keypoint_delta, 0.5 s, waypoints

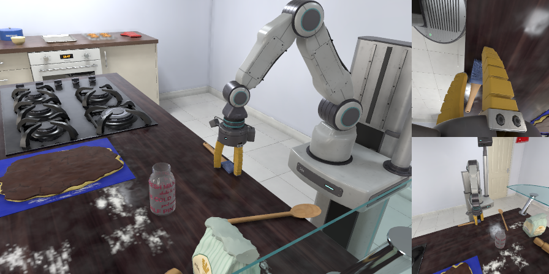R 96 523 834, 0 100 0, -55 0 -83, 59. Camera 533, 2 45 89, 100 -3 0

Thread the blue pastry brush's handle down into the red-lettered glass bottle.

R500500500486500479514500521
